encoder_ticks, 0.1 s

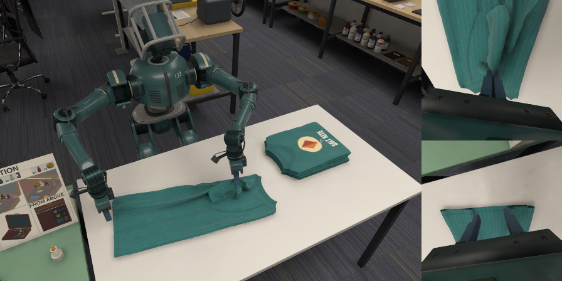R joints 103 51 -115 68 -77 79 -77, 545 -411 85, 0 0 -100, -100 -1 0, 51. L joints 92 20 -97 65 85 -76 -64, 621 122 90, 23 0 -97, -91 35 -21, 3. Torso joints 292. Base. Camera 1370 -336 1084, -68 31 -66, 42 91 -1
3215,2633,740,2820,1172,2952,1170,51,3098,2279,941,2792,3019,1186,1319,3,292,0,0,2048

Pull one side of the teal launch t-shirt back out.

3215,2632,740,2819,1172,2952,1170,51,3110,2293,948,2817,3032,1159,1338,4,292,0,0,2048
